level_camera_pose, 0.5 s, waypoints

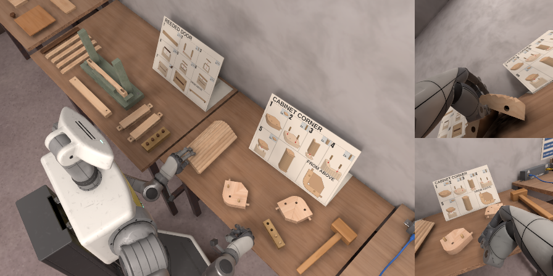R -33 1471 495, -21 64 74, 96 0 27, 0, tips 22 48 87, 19 49 134, 7 47 80, -11 44 72. L -225 1502 830, 61 44 65, -30 90 -32, 22, tips 16 -35 133, 26 -72 135, 6 -73 135, -11 -45 63. Camera 1572, -9 85 52, 99 10 0
R492868374479564574596500527000t500500500i500500500m500500500r500500500 L444875458561544565470590468022t500500500i500500500m500500500r500500500

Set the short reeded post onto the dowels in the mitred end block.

Ri500502501m500499501r500499500 L448859462558554561463584460004t502468487i498516495m500517493r500498497
